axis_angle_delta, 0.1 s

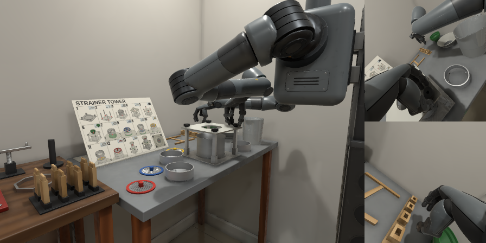R 698 -374 106, 24 -4 -97, 96 -12 24, 38, tips 16 20 123, 26 74 125, 6 74 125, -13 40 66. L 349 -129 161, -1 3 -100, -93 37 2, 36, tips 16 -21 123, 26 -73 125, 6 -73 125, -13 -41 66. Base. Camera -35 775 312, 60 -79 -15, -80 -61 0

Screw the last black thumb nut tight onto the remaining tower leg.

right position: 0.0 0.0 0.0; gripper: 3.7; thumb: 0.0 0.0 0.0; index: 0.0 0.0 0.0; middle: 0.0 0.0 0.0; ring: 0.0 0.0 0.0
left position: -0.1 -0.1 0.0; rotation: 0.49 -0.47 -0.73 0.5; gripper: 2.8; thumb: 0.0 -0.5 0.0; index: -0.1 0.6 0.0; middle: 0.0 0.4 0.0; ring: 0.0 0.0 0.0
